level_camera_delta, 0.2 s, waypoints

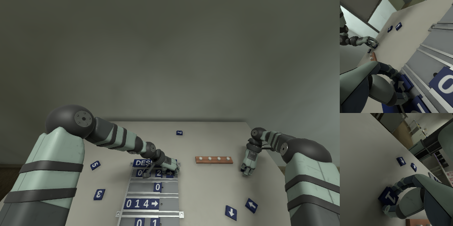R 403 629 310, 0 100 0, -52 0 -85, 35, tips 13 14 105, 20 61 106, 5 61 106, -8 34 55. L 1 617 287, 0 100 2, -100 0 4, 35, tips 12 -14 105, 20 -62 106, 5 -61 106, -8 -36 47. Base. Camera 641, 0 62 78, 100 0 0

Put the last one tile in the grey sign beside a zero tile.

R500498501500500500484t501510498i500497499m500496498r500500499 L494500501498500500501t500500500i500499500m500500500r500501501 B500500500
